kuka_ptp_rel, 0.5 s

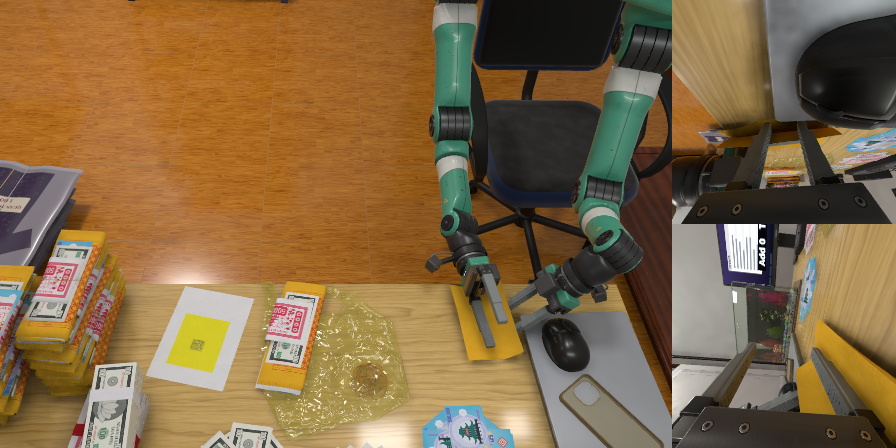R joints -35 33 44 -33 14 -58, 519 205 57, 74 68 -2, -2 -2 -100, 80. L joints 19 25 95 -146 101 126, 457 215 16, 40 -44 -80, 74 67 0, 38. Torso joints 137. Base. Camera 1151 256 998, -54 -35 -76, -56 82 2

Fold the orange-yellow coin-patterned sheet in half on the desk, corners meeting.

R: PTP_REL {A1 0.77, A2 0.76, A3 -2.42, A4 0.52, A5 1.81, A6 -0.74}
